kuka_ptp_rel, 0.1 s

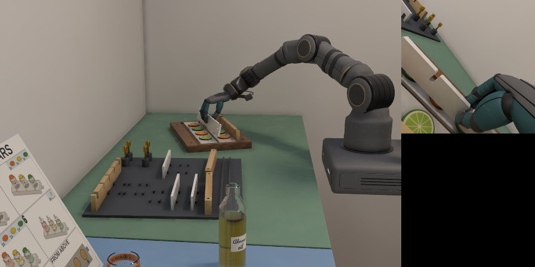R joints 54 60 10 60 55 54 -102, 553 -333 904, 28 10 -95, 90 32 30, 2, tips 13 32 105, 18 46 105, 4 47 105. Torso joints 551. Base. Camera 357 1613 1370, 11 -96 -25, -99 -11 -1

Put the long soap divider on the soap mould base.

PTP_REL {A1 -0.35, A2 -0.10, A3 -0.26, A4 0.42, A5 -0.30, A6 -0.79, A7 0.10}
GRIP(0.0)
